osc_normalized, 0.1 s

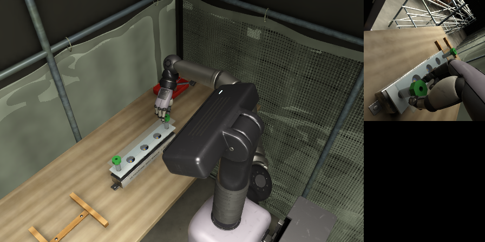R 491 -295 130, 1 -1 -100, -23 97 -1, 15, tips 11 20 106, 12 60 107, 5 36 62, -8 34 55. Base. Camera -101 347 977, 44 -55 -71, -79 -62 -1

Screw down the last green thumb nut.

[0.000, 0.000, 0.000, 0.002, 0.000, -0.317, 1.00, 0.004, 0.040, -0.011, 0.003, -0.041, -0.013, 0.000, -0.002, -0.014, 0.000, 0.000, -0.007, 0.000, 0.000, 0.000]
